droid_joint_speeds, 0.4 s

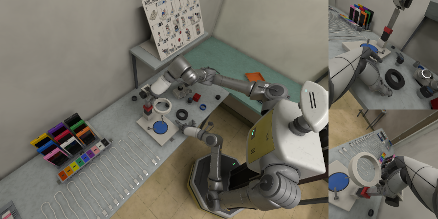R joints 69 29 -32 104 58 -91 -3, 691 -17 281, 32 -11 -94, 39 92 2, 30, tips 15 28 134, 26 74 135, 7 74 135, -11 46 60. L joints 14 12 -61 123 -30 -72 118, 495 -88 49, 40 -77 -50, -89 -46 -1, 64, tips 10 4 134, 16 -106 135, 7 -47 80, -11 -44 71. Torso joints 684. Base. Camera 501 491 995, 13 -54 -83, -94 -34 7

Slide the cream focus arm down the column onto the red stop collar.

[-0.05, 0.00, -0.03, 0.02, -0.03, 0.02, 0.00, 0.85, -0.002, 0.000, -0.003, 0.001, 0.003, 0.002, 0.000, 0.000, 0.000, 0.000, 0.000, 0.000, 0.00, 0.00, 0.00, 0.00, 0.00, 0.00, 0.00, 0.38, 0.000, 0.000, 0.000, 0.000, 0.000, 0.000, 0.000, 0.000, 0.000, 0.000, 0.000, 0.000, 0.000, 0.000, 0.000, 0.000]
